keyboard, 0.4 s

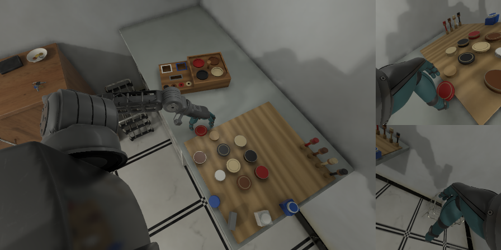R 342 572 -440, 0 100 0, 95 0 31, 96, tips 15 -12 123, 21 106 124, 4 106 125, -13 107 122. L 62 696 332, 9 98 -16, -97 5 -23, 75, tips 15 -2 124, 23 -91 126, 6 -92 125, -10 -41 66. Base. Head 72 64. Camera 1500, 0 90 44, 100 0 0

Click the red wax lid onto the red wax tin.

L> a2 f13 s4 x6 thumb 0 -5 0 index 0 1 0 middle -1 4 -1 ring 0 0 -1
